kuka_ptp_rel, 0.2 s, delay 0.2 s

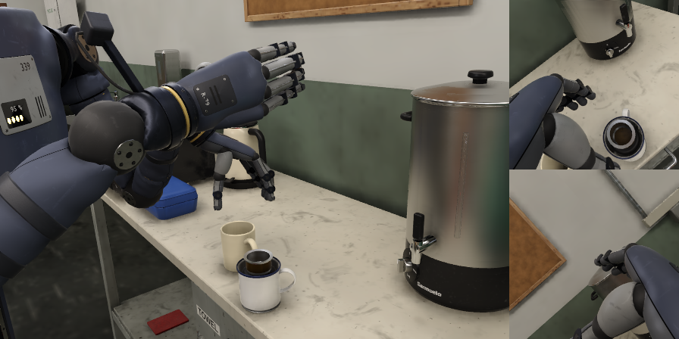R joints 29 41 -23 121 -100 23 -123, 513 -69 482, 2 100 1, 96 -2 29, 96, tips 15 -12 123, 21 106 124, 4 106 125, -13 107 122, -28 104 102. L joints 15 11 -28 133 -10 -113 59, 450 130 222, 11 -20 -97, -86 -51 1, 88, tips 15 5 125, 21 -99 126, 3 -99 125, -13 -99 122, -28 -99 105. Torso joints 845. Camera 633 -652 531, -19 93 -30, 98 18 -6

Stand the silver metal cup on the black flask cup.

END
